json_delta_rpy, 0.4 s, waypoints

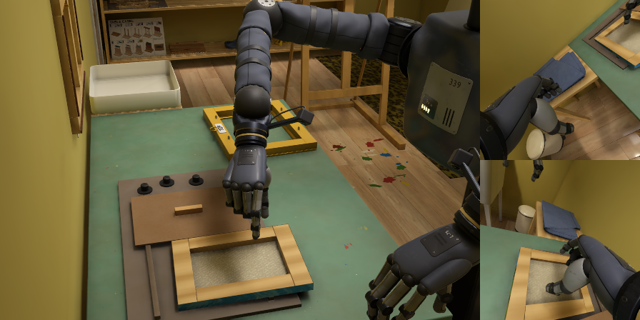R 544 65 115, -3 23 -97, 55 82 18, 49, tips 15 3 125, 15 91 126, 6 44 74, -10 40 66, -21 39 60. L 469 392 173, 1 -1 -100, -98 17 -1, 72, tips 15 -3 125, 21 -90 125, 4 -91 125, -12 -91 122, -28 -93 108. Camera 865 808 688, -31 -82 -48, -93 35 0

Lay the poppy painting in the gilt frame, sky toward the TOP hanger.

{"right": {"position": {"x": 30.0, "y": -5.0, "z": -32.1}, "rotation": {"roll": -8.5, "pitch": 0.2, "yaw": 14.9}, "thumb": {"thumb_x": -0.2, "thumb_y": 0.0, "thumb_z": 0.0}, "index": {"index_x": 0.2, "index_y": -0.6, "index_z": -0.4}, "middle": {"middle_x": 0.0, "middle_y": -0.7, "middle_z": 0.0}, "ring": {"ring_x": -0.1, "ring_y": 0.4, "ring_z": -0.4}, "little": {"little_x": 0.2, "little_y": 0.0, "little_z": 0.3}}, "left": {"position": {"x": 1.0, "y": -1.5, "z": 0.2}, "rotation": {"roll": 0.1, "pitch": 0.0, "yaw": 0.0}, "thumb": {"thumb_x": 0.5, "thumb_y": -0.6, "thumb_z": 0.0}, "index": {"index_x": 0.0, "index_y": -0.2, "index_z": 0.0}, "middle": {"middle_x": 0.0, "middle_y": 0.3, "middle_z": 0.1}, "ring": {"ring_x": 0.0, "ring_y": 0.3, "ring_z": 0.0}, "little": {"little_x": 0.4, "little_y": 0.0, "little_z": -0.2}}}
